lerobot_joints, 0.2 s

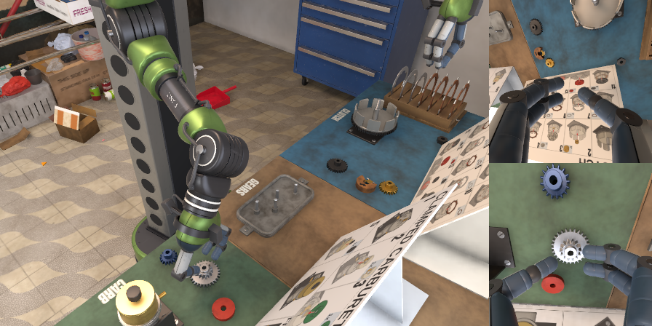R joints 26 -3 82 -39 -66 -102, 396 -444 37, 0 0 -100, 3 100 0, 29, tips 0 -24 130, 12 22 131, -12 22 131. L joints -7 24 86 -21 -94 -112, 636 156 263, 1 -29 -96, 45 86 -26, 18, tips 0 18 145, 12 -17 146, -12 -17 146. Torso joints 814. Base. Camera 686 -754 656, -40 64 -66, 85 53 -1
{"right_j1.pos": 25.9, "right_j2.pos": -2.6, "right_j3.pos": 82.2, "right_j4.pos": -39.4, "right_j5.pos": -66.4, "right_j6.pos": -102.4, "right_grip.pos": 23, "right_thumb_x.pos": 0.0, "right_thumb_y.pos": -23.6, "right_thumb_z.pos": 129.8, "right_index_x.pos": 11.5, "right_index_y.pos": 22.1, "right_index_z.pos": 130.8, "right_middle_x.pos": -11.5, "right_middle_y.pos": 22.1, "right_middle_z.pos": 130.8, "left_j1.pos": -6.6, "left_j2.pos": 24.3, "left_j3.pos": 86.5, "left_j4.pos": -21.0, "left_j5.pos": -94.3, "left_j6.pos": -111.8, "left_grip.pos": 14, "left_thumb_x.pos": 0.0, "left_thumb_y.pos": 18.2, "left_thumb_z.pos": 145.3, "left_index_x.pos": 11.5, "left_index_y.pos": -16.7, "left_index_z.pos": 146.3, "left_middle_x.pos": -11.5, "left_middle_y.pos": -16.7, "left_middle_z.pos": 146.3, "t1.pos": 814.5, "forward.pos": 0.0, "left.pos": 0.0, "turn_left.pos": 0.0}

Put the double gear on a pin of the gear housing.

{"right_j1.pos": 26.5, "right_j2.pos": -3.5, "right_j3.pos": 81.2, "right_j4.pos": -38.9, "right_j5.pos": -59.7, "right_j6.pos": -107.6, "right_grip.pos": 23, "right_thumb_x.pos": 0.0, "right_thumb_y.pos": -23.3, "right_thumb_z.pos": 130.1, "right_index_x.pos": 11.5, "right_index_y.pos": 22.1, "right_index_z.pos": 131.0, "right_middle_x.pos": -11.5, "right_middle_y.pos": 22.1, "right_middle_z.pos": 131.0, "left_j1.pos": -6.6, "left_j2.pos": 24.3, "left_j3.pos": 86.5, "left_j4.pos": -21.0, "left_j5.pos": -94.3, "left_j6.pos": -111.8, "left_grip.pos": 14, "left_thumb_x.pos": 0.0, "left_thumb_y.pos": 17.7, "left_thumb_z.pos": 145.4, "left_index_x.pos": 11.5, "left_index_y.pos": -16.6, "left_index_z.pos": 146.5, "left_middle_x.pos": -11.5, "left_middle_y.pos": -16.6, "left_middle_z.pos": 146.5, "t1.pos": 814.5, "forward.pos": 0.0, "left.pos": 0.0, "turn_left.pos": 0.0}
